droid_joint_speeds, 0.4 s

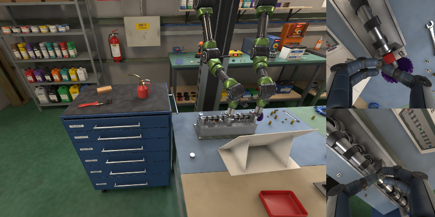R joints -11 25 52 28 -104 46, 532 -80 156, 0 0 -100, 82 -57 0, 7, tips 0 -14 127, 12 10 130, -12 11 131. L joints -17 28 47 -13 -112 -20, 534 108 156, 0 0 -100, -81 58 -1, 6, tips 0 12 128, 12 -13 130, -12 -10 130. Torso joints 840. Base. Camera 1364 -581 802, -83 4 -56, 6 100 -2

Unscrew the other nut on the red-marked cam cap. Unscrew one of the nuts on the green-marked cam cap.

[0.04, -0.45, 0.64, 0.29, 1.16, 1.80, 0.90, 0.000, 0.000, 0.000, 0.000, 0.009, 0.000, 0.000, 0.006, 0.000, -0.17, -0.40, 0.62, -0.83, 0.80, -1.84, 0.87, 0.000, 0.010, 0.004, 0.000, -0.004, 0.000, 0.000, -0.009, 0.000, 0.000, 0.000, 0.000, 0.000]
